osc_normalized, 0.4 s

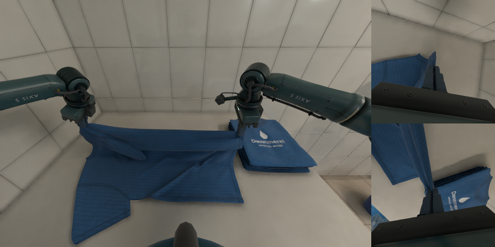R 497 -203 988, 12 -10 -99, 99 -8 13, 4. L 550 413 987, 21 40 -89, 98 -8 19, 3. Base. Head 0 36. Camera 116 0 1302, 81 0 -59, 0 -100 0

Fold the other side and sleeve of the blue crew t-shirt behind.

[-0.004, -0.003, 0.000, 0.000, 0.000, 0.000, 1.00, 0.000, 0.000, 0.000, 0.000, 0.000, 0.000, 0.98, 0.000, 0.000, 0.000, 0.000, 0.000]
